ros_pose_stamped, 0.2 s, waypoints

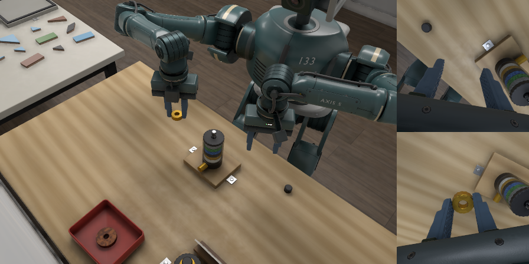R 405 -181 980, -1 1 -100, -40 91 1, 30. L 381 63 968, 0 -1 -100, 39 -92 1, 55. Base. Camera 943 215 1639, -57 -35 -74, -53 85 1
right_pose: {position: {x: 0.4048, y: -0.1808, z: 0.9804}, orientation: {x: 0.207, y: -0.978, z: -0.006, w: 0.002}}
right_gripper: {position: 0.0296}
left_pose: {position: {x: 0.3809, y: 0.0632, z: 0.9681}, orientation: {x: 0.980, y: 0.198, z: 0.001, w: 0.003}}
left_gripper: {position: 0.0546}
base: {forward: 0.0000, left: 0.0000, turn_left: 0.000}

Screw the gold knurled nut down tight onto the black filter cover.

right_pose: {position: {x: 0.4039, y: -0.1408, z: 1.0024}, orientation: {x: 0.291, y: -0.957, z: -0.008, w: 0.000}}
right_gripper: {position: 0.0000}
left_pose: {position: {x: 0.3739, y: 0.1100, z: 0.9391}, orientation: {x: 0.980, y: 0.198, z: 0.001, w: 0.003}}
base: {forward: 0.0002, left: -0.0001, turn_left: 0.000}
